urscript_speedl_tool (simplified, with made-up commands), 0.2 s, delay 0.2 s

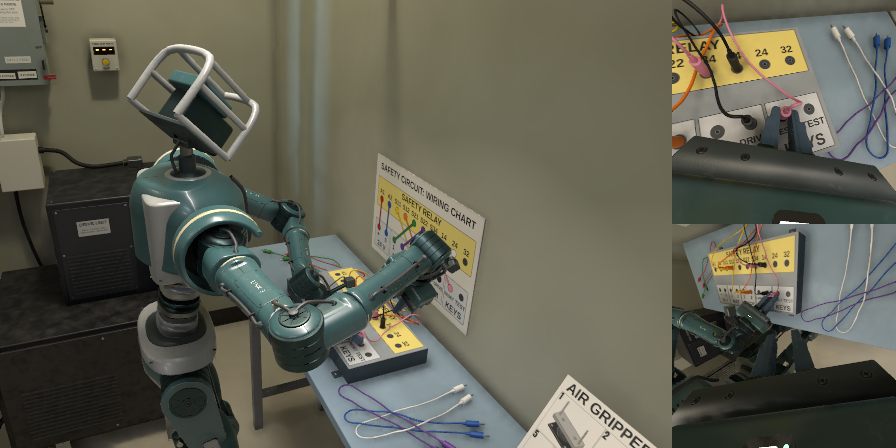R 145 627 981, -20 85 49, 53 52 -68, 21. L 85 850 1158, 67 74 -2, -4 1 -100, 13. Base. Camera 1774, 1 42 91, 100 -3 0

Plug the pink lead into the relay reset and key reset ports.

right: speedl(in_tool([0.000, 0.000, 0.000, 0.00, 0.00, 0.00]), a=5)
right: rq_move(205)
left: speedl(in_tool([-0.005, 0.000, 0.006, 0.00, 0.00, 0.00]), a=5)
left: rq_move(255)
set_base([0.000, 0.000, 0.00])
